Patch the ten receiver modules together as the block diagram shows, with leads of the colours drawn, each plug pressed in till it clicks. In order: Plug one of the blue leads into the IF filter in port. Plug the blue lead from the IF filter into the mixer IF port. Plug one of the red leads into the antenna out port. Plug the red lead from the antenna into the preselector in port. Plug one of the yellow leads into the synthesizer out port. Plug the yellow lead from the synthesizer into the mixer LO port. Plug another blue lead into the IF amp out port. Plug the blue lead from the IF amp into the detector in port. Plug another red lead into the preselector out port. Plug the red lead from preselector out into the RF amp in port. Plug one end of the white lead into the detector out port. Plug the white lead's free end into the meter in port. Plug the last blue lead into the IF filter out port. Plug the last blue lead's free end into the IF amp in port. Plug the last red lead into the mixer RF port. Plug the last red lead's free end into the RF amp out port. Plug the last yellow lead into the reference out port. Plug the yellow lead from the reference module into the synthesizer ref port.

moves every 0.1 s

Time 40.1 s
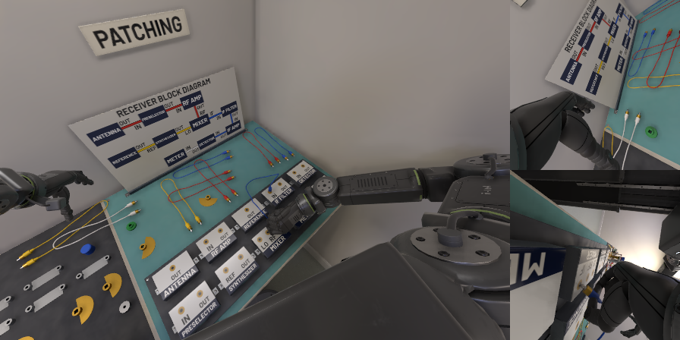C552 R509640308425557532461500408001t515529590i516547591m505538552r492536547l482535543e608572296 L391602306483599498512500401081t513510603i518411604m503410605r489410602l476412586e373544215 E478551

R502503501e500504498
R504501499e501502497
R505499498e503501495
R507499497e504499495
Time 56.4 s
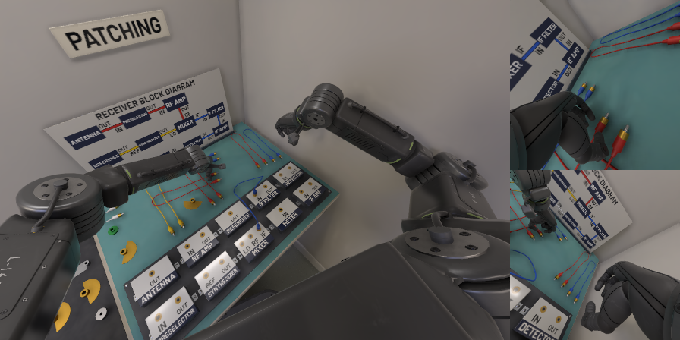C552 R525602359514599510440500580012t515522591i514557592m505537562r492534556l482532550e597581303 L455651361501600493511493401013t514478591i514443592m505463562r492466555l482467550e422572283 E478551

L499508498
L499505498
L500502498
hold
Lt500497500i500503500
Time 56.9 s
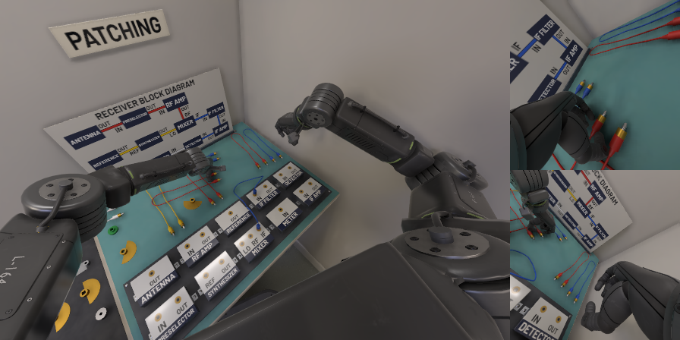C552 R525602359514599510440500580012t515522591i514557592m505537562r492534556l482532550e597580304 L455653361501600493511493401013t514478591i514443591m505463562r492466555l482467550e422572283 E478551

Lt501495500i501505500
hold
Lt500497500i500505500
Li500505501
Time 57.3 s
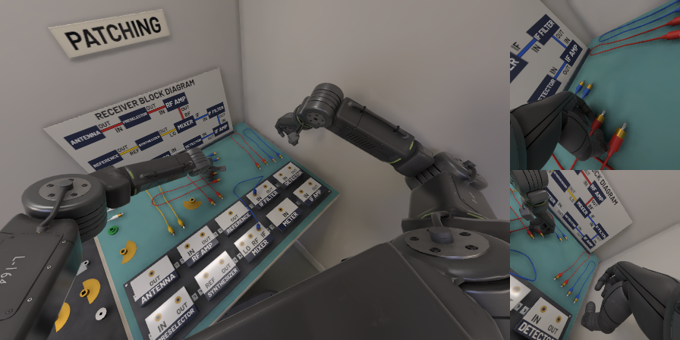C552 R525602359514599510440500580012t515522591i514557592m505537562r492534556l482532550e597580304 L455653361501600493511493401006t515474591i515447591m505463562r492466555l482467550e422573283 E478551

Lt500498500
Lt500498498i501504498
Lt502487492i503512491m500500498r500500498l501500498
Lt503479485i505520484m500500497
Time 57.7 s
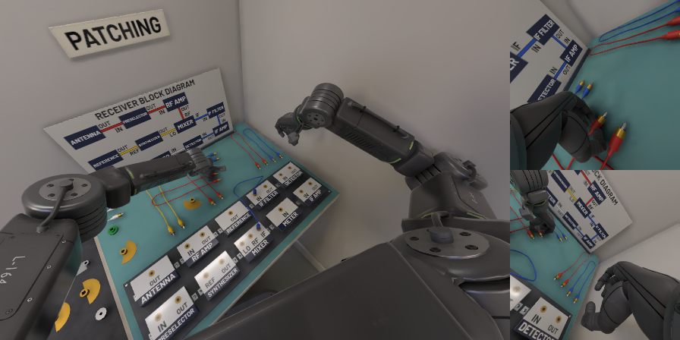C552 R525602359514599510440500580012t515522591i514557592m505537562r492534556l482532550e597581304 L455653361501600493511493401002t515472590i516452590m505463562r492466555l482467550e422573283 E478551

Lt504477484i505520484r500500497l501500498
Lt504477485i505521485m500500497l500500498
Lt504478487r500500498
Lm500500497r500500498l500500498
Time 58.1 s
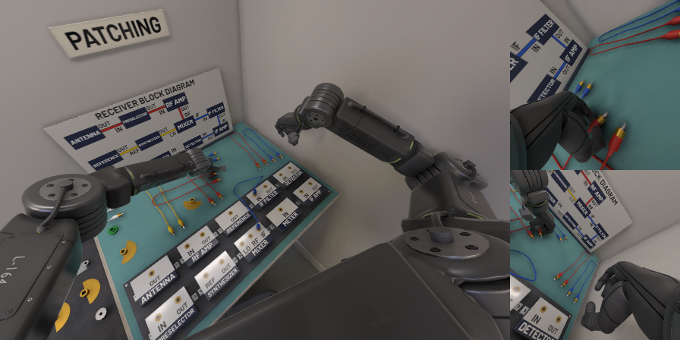C552 R525602359514599510440500580012t515522591i514557592m505537562r492534556l482532550e597580304 L455653361501600493511493401000t515470589i516453590m505463558r492466552l482467547e422573283 E478551

Lt503478485i505522483r500500498
hold
Lt504478485m500500498r500500498l501499498
hold
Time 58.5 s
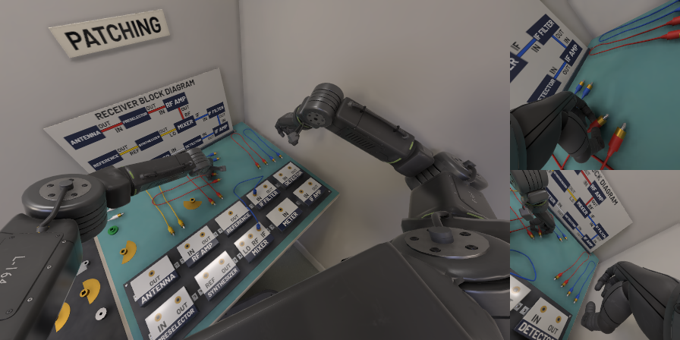C552 R525602359514599510440500580012t515522591i514557592m505537562r492534556l482532550e597580304 L455653361501600493511493401000t513470589i516453591m505463556r492466550l482467545e422573283 E478551

hold
L500495498t504481488i504519485m500499498r500499498l500500498
L499489498t504483490i504517487
L498478497t504485492i503516489l499499499
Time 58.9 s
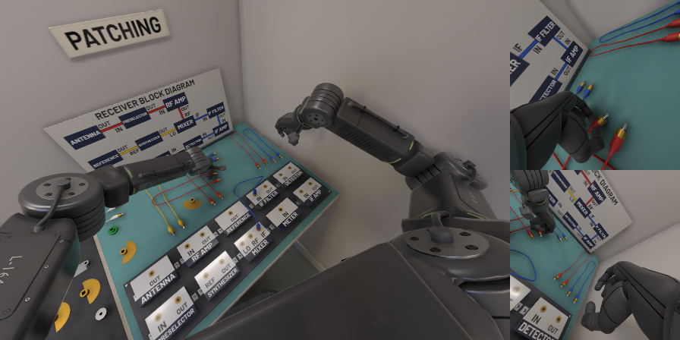C552 R525602359514599510440500580012t515522591i514557592m505537562r492534556l482532550e597580303 L455652361501600493511493401000t513470589i516453591m505462553r492466548l482466543e422572283 E478551

L496467495502501500500t504486492i503515490r499499499
L492452489509503500500t504487493i503514491
L487440482518504501500i503513491r500499500
L481429472530506502500t503488494i503513492r500499500
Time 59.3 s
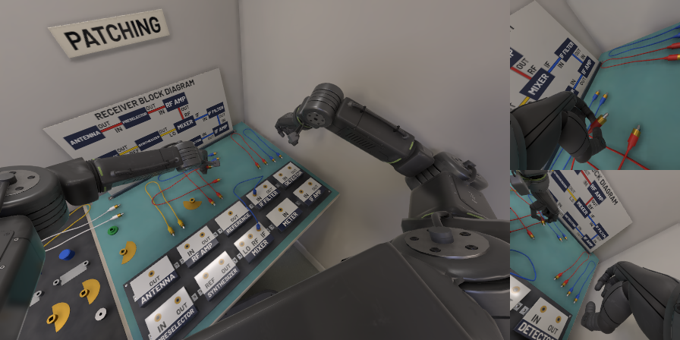C552 R525602359514599510440500580012t515522591i514557592m505537562r492534556l482532550e597580303 L452636358500600505509505400001t515471589i516453591m505462553r491464547l481465543e412564280 E478551

L477421465539508502500i503512492e431480451
L475414462533509502500e437471448
L474411462520509502500e449458449
L473411464507509502500i503511493e461446451
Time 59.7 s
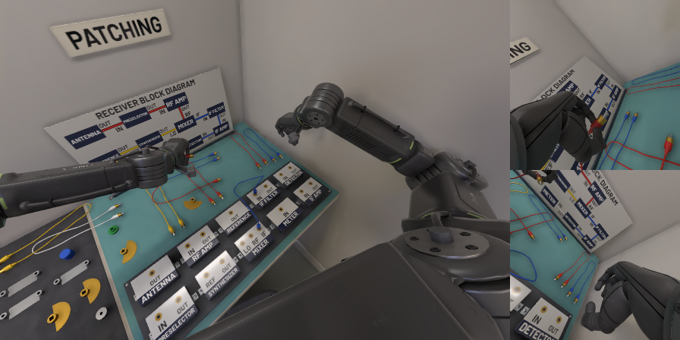C552 R525602359514599510440500580012t515522591i514557592m505537562r492534556l482532550e598581304 L444608348499593537499537407001t515471589i516453591m505462553r491464547l481465543e392554264 E478551

L472412465501509502500t502488494e468443448
L471412466500509501500e474443443
L470411467501510499500e479449439
L470411469503511497500e484456437
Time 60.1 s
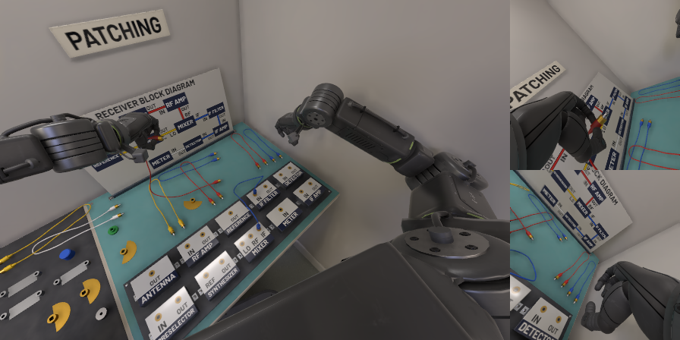C552 R525602359514599510440500580012t515522591i514557592m505537562r492534556l482532550e597581304 L435579337502592538489538408001t515471589i516453591m505462553r491464547l481465543e382536246 E478551

L470413472505511496500
L474420476509510496500
L479428481513508496500
L485440486515505496500
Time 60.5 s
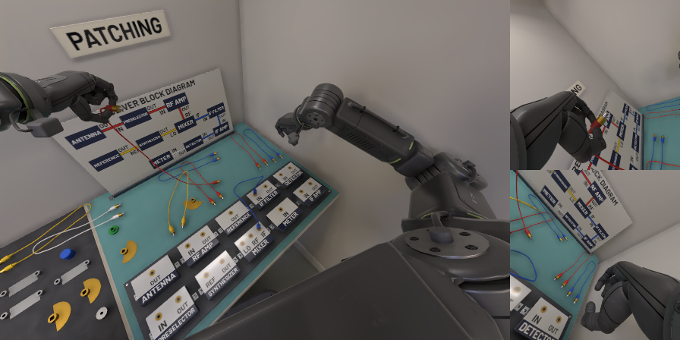C552 R525602360514599510440500580012t515522591i514557592m505537562r492534556l482532550e597581304 L427554330510588547481548415001t515471589i516453591m505462553r491464547l481465543e378528228 E478551

L491450491514503496500e496501477
L495458494512501497500e499498486
L498462497511500497500e500497491
L500463497511500498500e500498494
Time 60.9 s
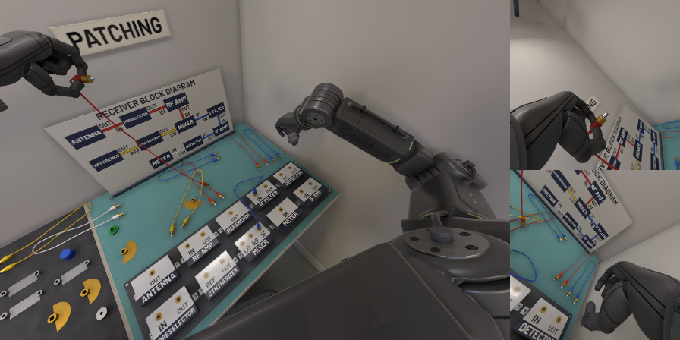C552 R525602360514599510440500580012t515522591i514557592m505537562r492534556l482532550e597581304 L425539329514580559482560422001t515471589i516453591m505462553r491464547l481465543e377528221 E478551

L500464498511500497500e500499496
L500461498510500498500e501496497
L499457498510500498500e503492498
L500451498509500498500
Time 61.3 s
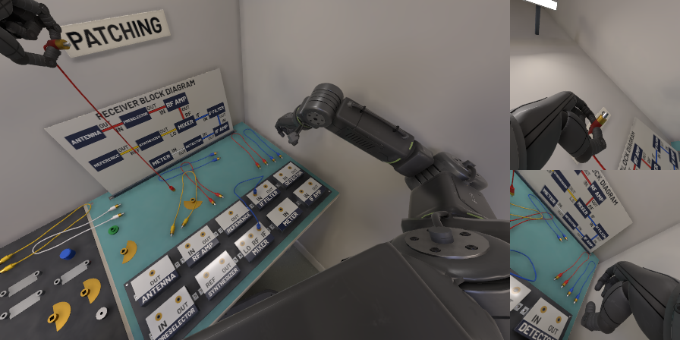C552 R525602360514599510440500580012t515522591i514557592m505537562r492534556l482532550e597581304 L425526329516572567483569430001t515471589i516453591m505462553r491464547l481465543e377527220 E478551

L500446498509500498500
L501446497508500498500
L501450497506500498500
L500461498505500499500
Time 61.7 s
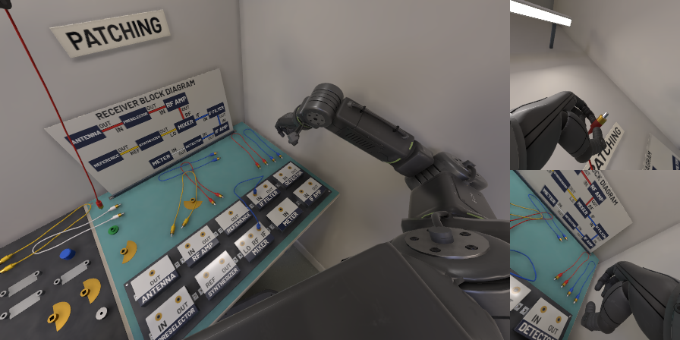C552 R525602360514599510440500580012t515522591i514557592m505537562r492534556l482532550e597581304 L425509329518566573485575436001t515471589i516453591m505462553r491464547l481465543e379522220 E478551

L500472498
L500484499502500500500
hold
hold
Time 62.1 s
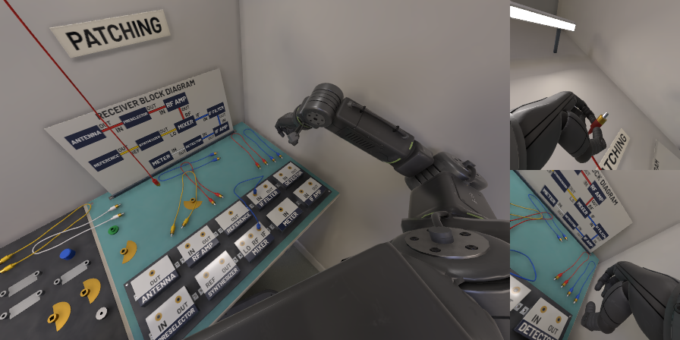C552 R525602360514599510440500580012t515522591i514557592m505537562r492534556l482532550e597581304 L425503329518565574485576437001t515471589i516453591m505462553r491464547l481465543e380520220 E478551

L500499498
hold
hold
hold
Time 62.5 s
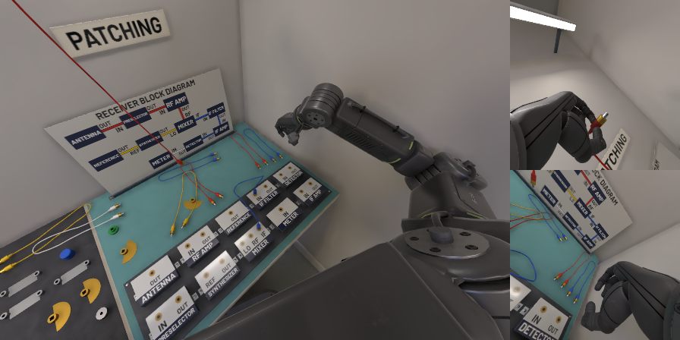C552 R525602360514599510440500580012t515522591i514557592m505537562r492534556l482532550e597581304 L425503329518564574485577437001t515471589i516453591m505462553r491464547l481465543e380520220 E478551

hold
L501500499
hold
hold
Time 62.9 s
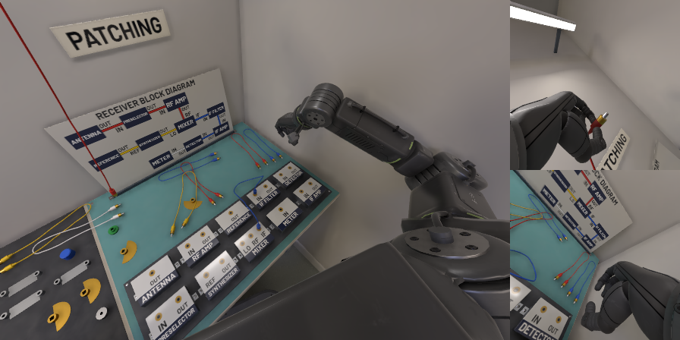C552 R525602360514599510440500580012t515522591i514557592m505537562r492534556l482532550e597581304 L425503329518564574485577437001t515471589i516453591m505462553r491464547l481465543e380520220 E478551

hold
hold
hold
hold
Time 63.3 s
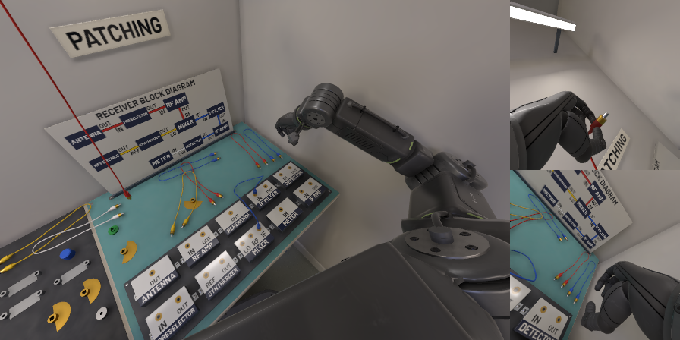C552 R525602360514599510440500580012t515522591i514557592m505537562r492534556l482532550e597581304 L425504329518564574485577437001t515471589i516453591m505462553r491464547l481465543e380520220 E478551

hold
Lt502488495
hold
hold
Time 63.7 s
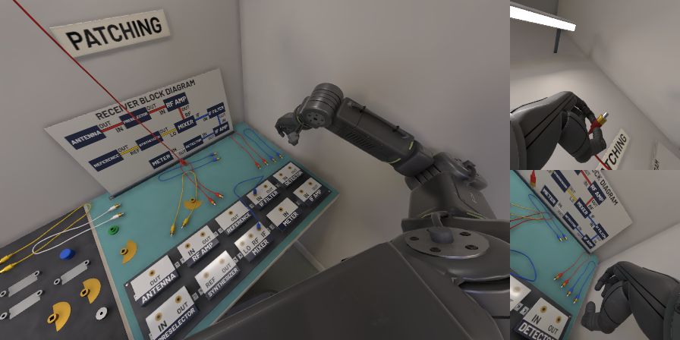C552 R525602360514599510440500580012t515522591i514557592m505537562r492534556l482532550e597581304 L425504329518564574485577437002t515472590i516453591m505462553r491464547l481465543e380520220 E478551

hold
hold
hold
hold
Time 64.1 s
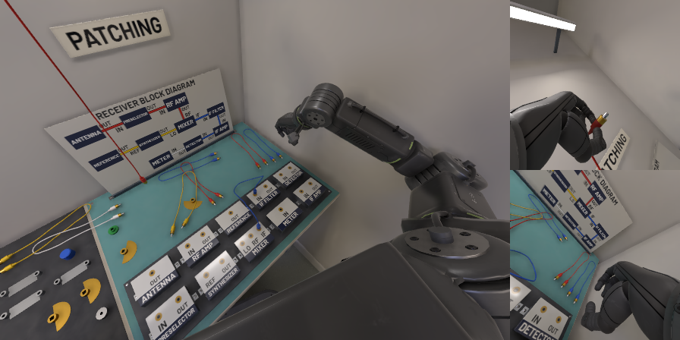C552 R525602360514599510440500580012t515522591i514557592m505537562r492534556l482532550e597581304 L425504329518564574485577437002t515472590i516453591m505462553r491464547l481465543e380520220 E478551

hold
hold
hold
hold
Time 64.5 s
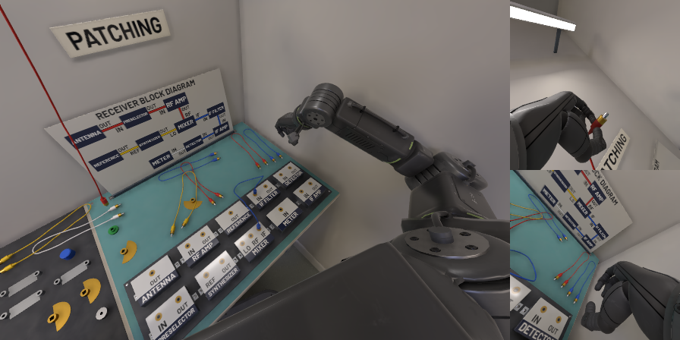C552 R525602360514599510440500580012t515522591i514557592m505537562r492534556l482532550e597581304 L425503329518564574485577437002t515472590i516453591m505462553r491464547l481465543e380520220 E478551

hold
hold
hold
hold
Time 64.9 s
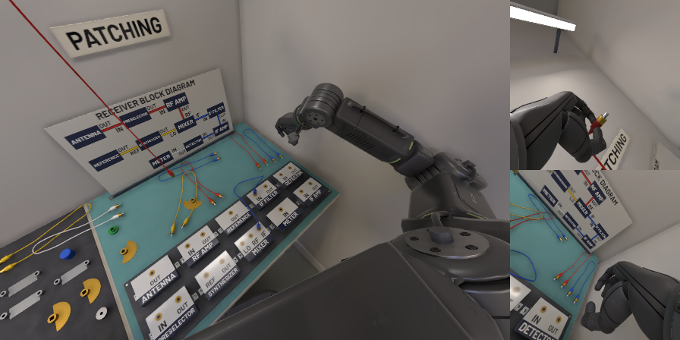C552 R525602360514599510440500580012t515522591i514557592m505537562r492534556l482532550e597581304 L425504329518564574485577437002t515472590i516453591m505462553r491464547l481465543e380520220 E478551

hold
hold
hold
hold
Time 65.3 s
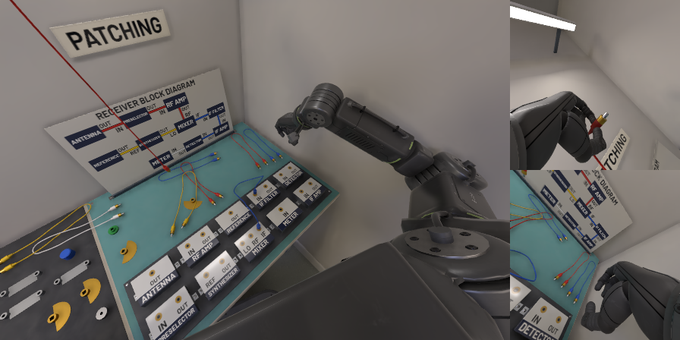C552 R525602360514599510440500580012t515522591i514557592m505537562r492534556l482532550e597581304 L425504329518564574485577437002t515472590i516453591m505462553r491464547l481465543e380520220 E478551

hold
hold
hold
hold
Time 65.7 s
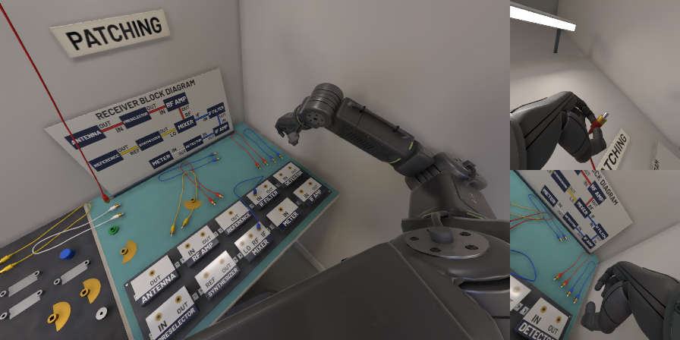C552 R525602360514599510440500580012t515522591i514557592m505537562r492534556l482532550e597581304 L425503329518564574485577437002t515472590i516453591m505462553r491464547l481465543e380520220 E478551

hold
hold
hold
hold
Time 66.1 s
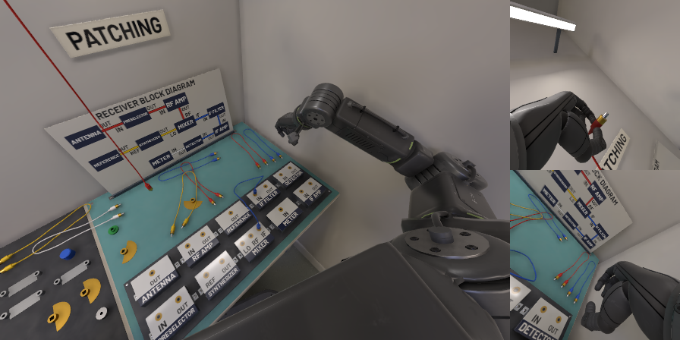C552 R525602360514599510440500580012t515522591i514557592m505537562r492534556l482532550e597581304 L425503329518564574485577437002t515472590i516453591m505462553r491464547l481465543e380520220 E478551

hold
hold
hold
hold
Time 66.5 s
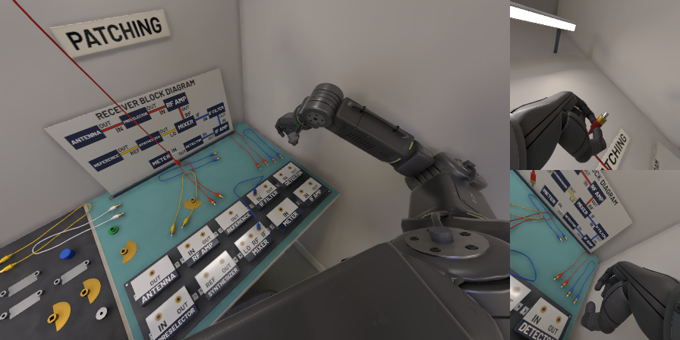C552 R525602360514599510440500580012t515522591i514557592m505537562r492534556l482532550e597581304 L425503329518564574485577437002t515472590i516453591m505462553r491464547l481465543e380520220 E478551

hold
hold
hold
hold
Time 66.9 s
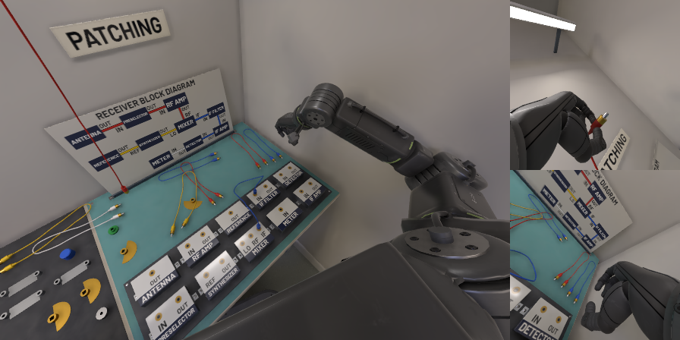C552 R525602360514599510440500580012t515522591i514557592m505537562r492534556l482532550e597581304 L425504329518564574485577437002t515472590i516453591m505462553r491464547l481465543e380520220 E478551

hold
hold
hold
hold
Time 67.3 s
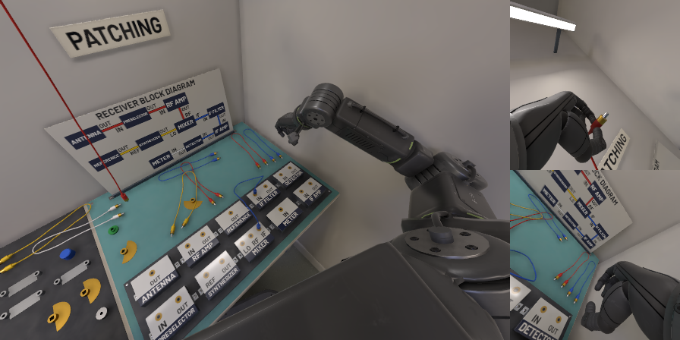C552 R525602360514599510440500580012t515522591i514557592m505537562r492534556l482532550e597581304 L425503329518564574485577437002t515472590i516453591m505462553r491464547l481465543e380520220 E478551

hold
hold
hold
hold
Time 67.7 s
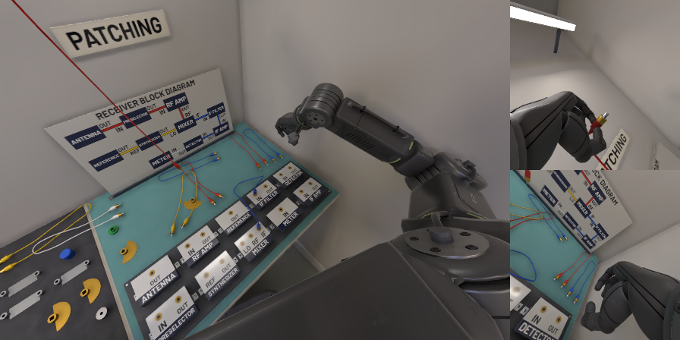C552 R525602360514599510440500580012t515522591i514557592m505537562r492534556l482532550e597581304 L425503329518564574485577437002t515472590i516453591m505462553r491464547l481465543e380520220 E478551

hold
hold
hold
hold
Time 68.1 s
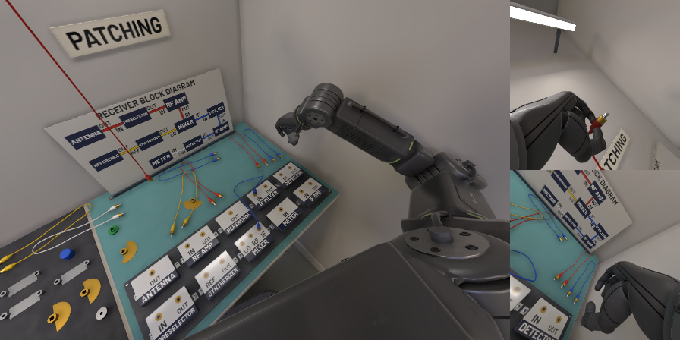C552 R525602360514599510440500580012t515522591i514557592m505537562r492534556l482532550e597581304 L425504329518564574485577437002t515472590i516453591m505462553r491464547l481465543e380520220 E478551

L499503497e500499497
L498508496499500500500
L496517493
L494525491497500501500
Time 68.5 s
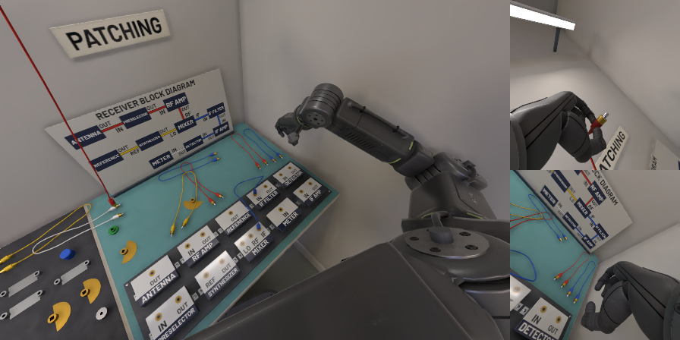C552 R525602360514599510440500580012t515522591i514557592m505537562r492534556l482532550e597581304 L424507328518565574485576437002t515472590i516453591m505462553r491464547l481465543e379521219 E478551

L492534489496500501500
L490540488495500501500
L490543488495500501500
L491543489494500501500
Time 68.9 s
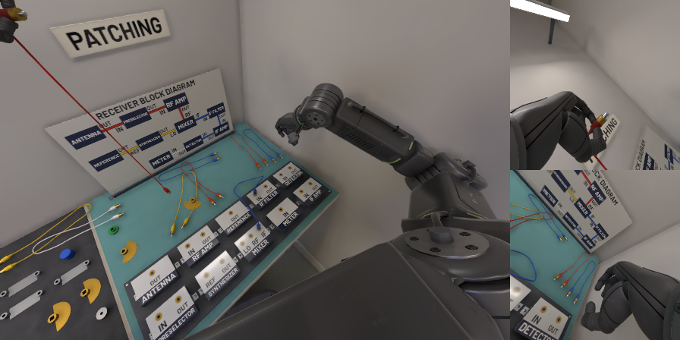C552 R525602360514599510440500580012t515522591i514557592m505537562r492534556l482532550e597581304 L421520324517569571484573433002t515472590i516453591m505462553r491464547l481465543e377527215 E478551

L493539491494500502500e496513490
L496534493494500502500
L498527496494500502500
L500520498495500501500
